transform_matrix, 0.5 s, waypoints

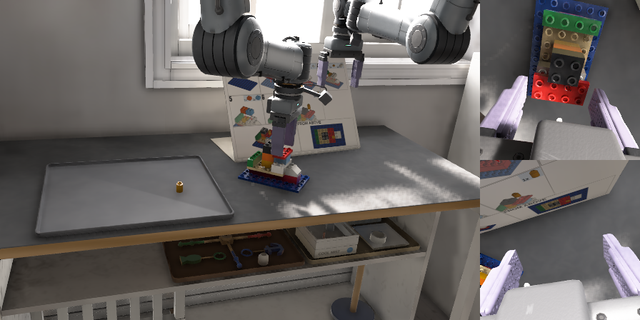R 486 -246 210, 0 0 -100, 0 -100 0, 94. L 321 -24 94, 0 0 -100, 75 -66 0, 72. Base. Camera -666 417 486, 88 -30 -38, -30 -95 6
right matrix: 1.000 0.000 0.000 0.486 0.000 -1.000 0.000 -0.246 0.000 0.000 -1.000 0.210; gripper: 0.094
left matrix: 0.661 0.750 0.004 0.321 0.750 -0.661 0.000 -0.024 0.002 0.003 -1.000 0.094; gripper: 0.072
base: 0.000 0.000 0.000

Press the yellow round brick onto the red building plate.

left matrix: 0.713 0.701 -0.002 0.314 0.701 -0.713 0.001 0.055 -0.001 -0.002 -1.000 0.121; gripper: 0.038
